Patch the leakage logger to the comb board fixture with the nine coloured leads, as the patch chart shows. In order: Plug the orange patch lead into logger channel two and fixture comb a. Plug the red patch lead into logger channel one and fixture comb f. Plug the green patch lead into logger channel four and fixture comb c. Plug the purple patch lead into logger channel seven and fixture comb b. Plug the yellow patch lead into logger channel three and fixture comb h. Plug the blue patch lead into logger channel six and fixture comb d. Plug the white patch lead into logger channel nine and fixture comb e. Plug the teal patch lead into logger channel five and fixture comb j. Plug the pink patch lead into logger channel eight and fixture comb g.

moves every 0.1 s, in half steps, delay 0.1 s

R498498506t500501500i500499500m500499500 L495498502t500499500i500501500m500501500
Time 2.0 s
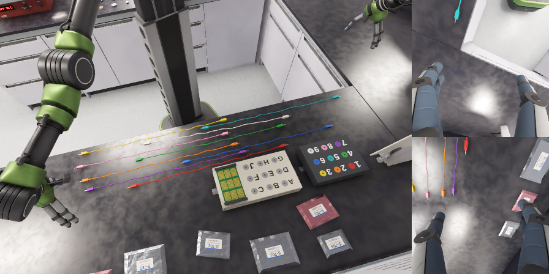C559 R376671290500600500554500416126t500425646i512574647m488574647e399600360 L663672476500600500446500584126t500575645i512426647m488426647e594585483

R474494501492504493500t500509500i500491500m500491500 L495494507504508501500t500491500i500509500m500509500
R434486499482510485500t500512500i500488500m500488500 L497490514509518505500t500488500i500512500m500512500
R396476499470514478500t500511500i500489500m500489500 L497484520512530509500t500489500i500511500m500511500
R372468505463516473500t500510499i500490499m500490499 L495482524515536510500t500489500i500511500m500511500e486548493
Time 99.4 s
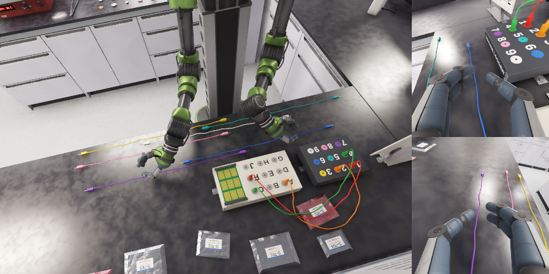C559 R418710333417552480464477590020t500481645i512518647m488518647e467686447 L577711373584552511499523403020t500519645i512482646m488482646e564683465

B499433499
B499435500
B500438500
B500443500
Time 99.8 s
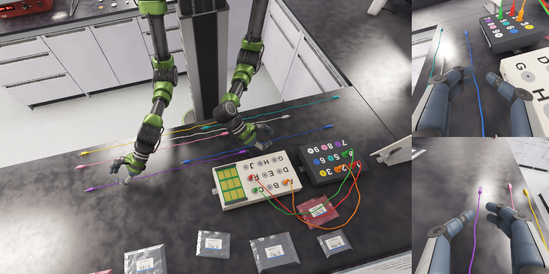C559 R390711326417552480464478590020t500481645i512518647m488518647e440686441 L549711366585552511499523403020t500519645i512482646m488482646e537683459

B500449500
B499455500
B499463500
B500472500
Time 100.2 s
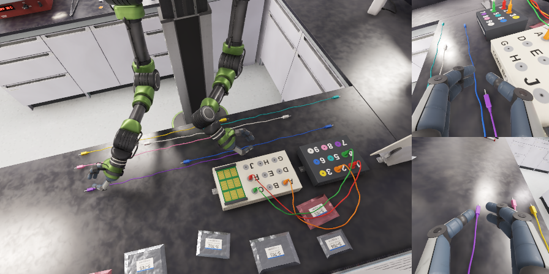C559 R370711321417552480464477590020t500481645i512518647m488518647e418686435 L530711361585552511499524403020t500519645i512482646m488482646e516683453

B500482500
B500491500
hold
hold
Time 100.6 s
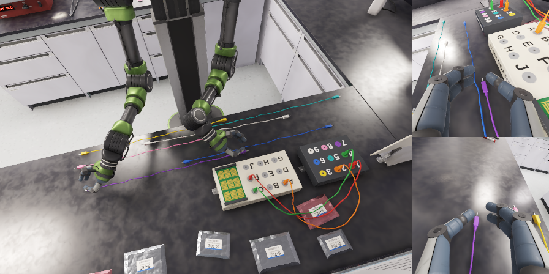C559 R364711320417552480464477590020t500481645i512518647m488518647e410686433 L523711360585552511499523403020t500519645i512482646m488482646e507683452

hold
hold
hold
R496508498 L498508502500506500500
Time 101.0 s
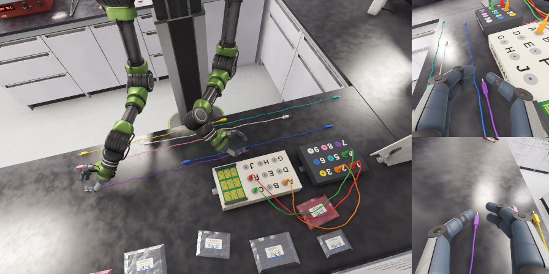C559 R364711320417552480464477590020t500481645i512518647m488518647e410686433 L524711360585552511499523403020t500519645i512482646m488482646e507683451

R496520496 L498522502500510500500
R494544494502502500500 L500546504500514500500
R494564496 L498566504500514500500
R496570498 L500572504
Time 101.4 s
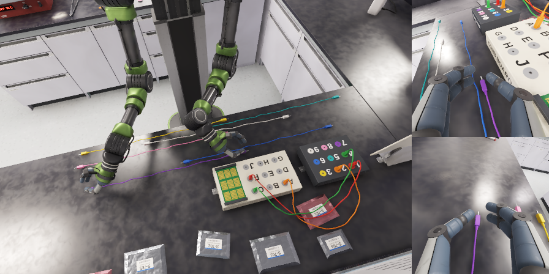C559 R363715319417552480464477590020t500481645i512518647m488518647e410686433 L523715360585552507494524403020t500519645i512482646m488482646e508684453

R498564500 L498564502
R500546502 L500546502
R500528502 L500530502
R502514502 L502516502
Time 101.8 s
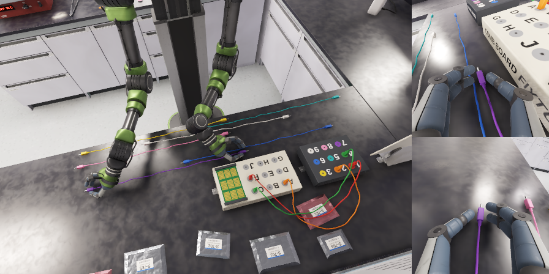C559 R363726319417553481465477590020t500481645i512518647m488518647e410686431 L523725360585552505491524403020t500519645i512482646m488482646e508684455

hold
hold
hold
Rt500504500i500494500m500495500 Lt500496500i500505500m500504500
hold
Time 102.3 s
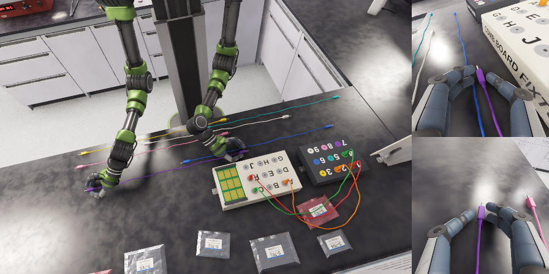C559 R363726318417552481464477590020t500481645i512518647m488519647e410686431 L523726360585552504491524403020t500519645i512482646m488482646e508684454

Rt500504500 Lt500496500
R500504502t500505500i500494499m500493499 Lt500496500i500505500m500505500
Ri500494500m500493499 Lt500496500i500505500m500505500
Rt500504500 Lt500496500i500505500m500501500
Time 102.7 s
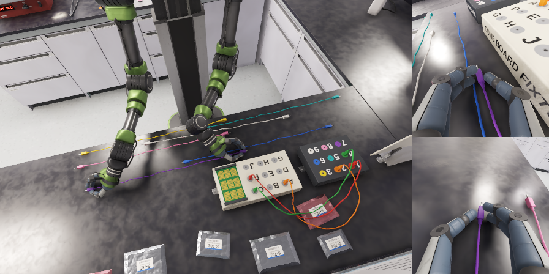C559 R363726319417552481464476590012t500486645i512512647m488518647e410686431 L523726360585552504491524403013t500515645i512487646m488483647e508684454

Rt500505500i500495500m500493499 Lt500496500i500505500
Ri500496500m500492499 Lt500496500i500505500
Rt500505500 Lt500496500i500505500
Rt500504500i500498500m500491499 Lt500495500i500505500
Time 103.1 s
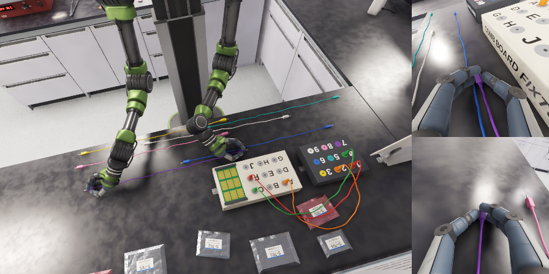C559 R363726319417552481465476590004t500491645i512506647m488517648e410685431 L523726360585552504491524403005t500510645i512493647m488483647e508684454

Rt500501500 Lt500495500i500505500
Rt500511494i500490495m500486494 Lt500495497i500505498m500506498
Rt500523486i500481490m500476489 Lt500482490i500515492m500517494
Rt500531478i500475484m500468483 Lt500471480i500524485m500527488
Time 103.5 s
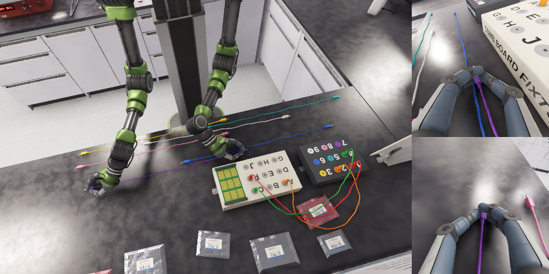C559 R363725319417552481465476590000t500493645i512504646m488517649e410685431 L523726360585552504491524403000t500507646i512497647m488482647e508684454

Rt500527481m500467483 Lt500469478i500525484m500530486
Lt500472480
Rt500524483i500480487m500466482 Li500521486
Rt500524484 Li500520487
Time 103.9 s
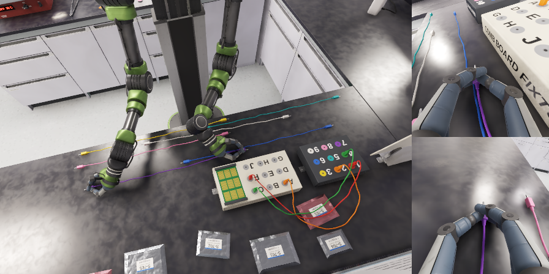C559 R363726319417552481465476590000t500498642i512499644m488517648e410685431 L523726360585552504491524403000t500501642i512503644m488482647e508684454

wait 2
R500496500 L502494502
R500484500498502498500 L502482500498500502500
R502456498494506492500 L500454498494494506500
R506424494491512484500t500522486i500482489m500468483 L498424494488488512500
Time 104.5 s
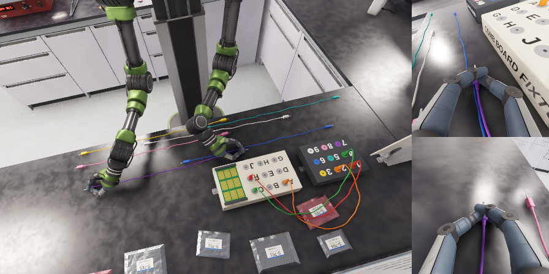C559 R363725318417553482465476591000t500498642i512498644m488517648e410686431 L523725359585552504491523403000t500501642i512504643m488482647e508684455

R510392492487520476500t500517490i500486492m500472486 L496396492481478517500
R514376490487526470500t500511494i500491495m500477489 L496380488477474523500
R514370488485528467500t500507497i500494497m500480492 L497372484475470525500
R514374486485528467500t500509497m500481492 L497376484475470525500
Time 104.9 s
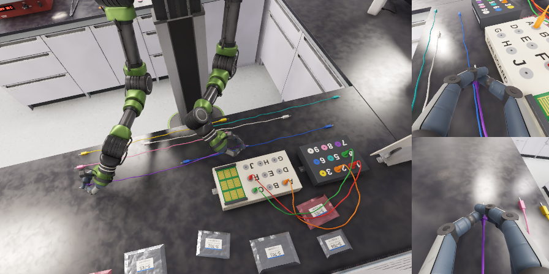C559 R364712317422561485471485594000t500497643i512499644m488516648e410685428 L522711358580559507498515401000t500501642i512504643m488482647e508683452

R512394488487524472500t500510496 L496394486479474521500
R510418492491518478500t500511495 L496420492485480516500
R506450496i500493496 L498452496492488510500
R504474500498506494500 L500474500
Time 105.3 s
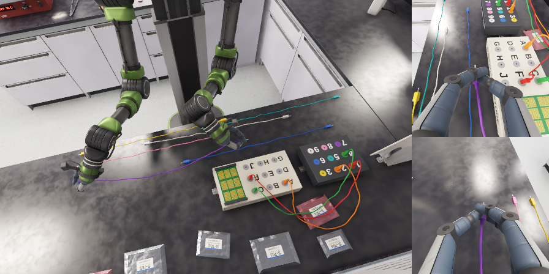C559 R367693315432573491483497599000t500495644i512499644m488515647e408681418 L521693355570571511512502401000t500501642i512505643m488482647e506680444

hold
hold
hold
hold
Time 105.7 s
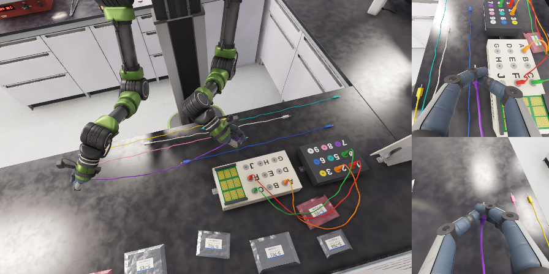C559 R367691315433574492485497599000t500495644i512499644m488515647e408681417 L521691355569572511514502401000t500501642i512505643m488482647e506680444

hold
hold
L504500504
hold
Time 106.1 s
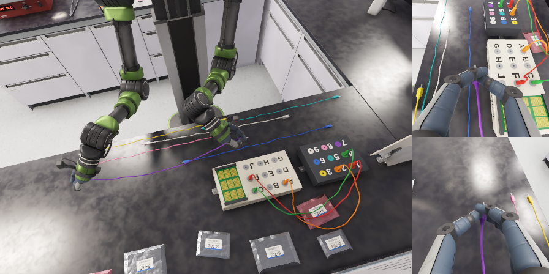C559 R367691315433574492485497599000t500495644i512499644m488515647e408681417 L521691355569572511514502401000t500501642i512505643m488482647e506680444

hold
L502500502
hold
hold
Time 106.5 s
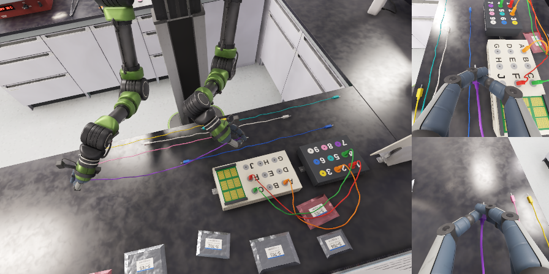C559 R367691315433574492485497599000t500495644i512499644m488515647e408681417 L521691355569572511514502401000t500501642i512505643m488482647e506680444

hold
B500503500
B500511500
B500523500
B500536500
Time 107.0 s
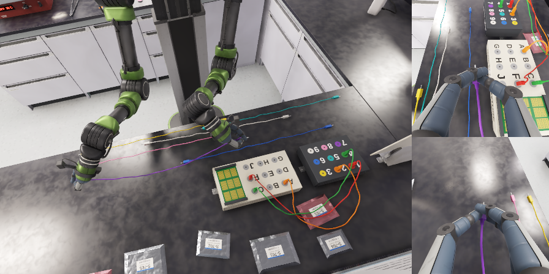C559 R368692315433574492485497599000t500495644i512499644m488515647e410681418 L522691355569571511514502401000t500501642i512505643m488482647e508680444

B500547500
R510492504 B500556500
B501562501
B501567501
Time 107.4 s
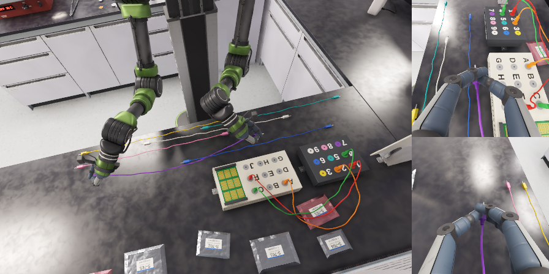C559 R386691320433574492485497599000t500495644i512499644m488515647e427681422 L540691360569572511514502401000t500501642i512505643m488482647e525680449

B500568500
B500568500
B500565500
B500560501
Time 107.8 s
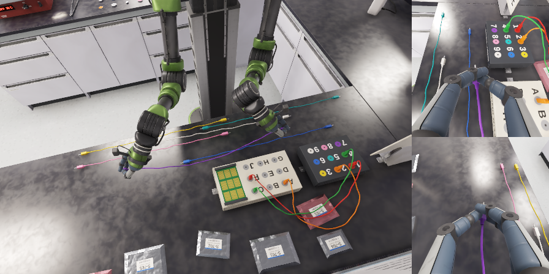C559 R413691326433574492485497599000t500495644i512499644m488515647e454681429 L567691367569572511514502401000t500501642i512505643m488482647e552680455

B500552500
B501543500
B501532500
B500520500
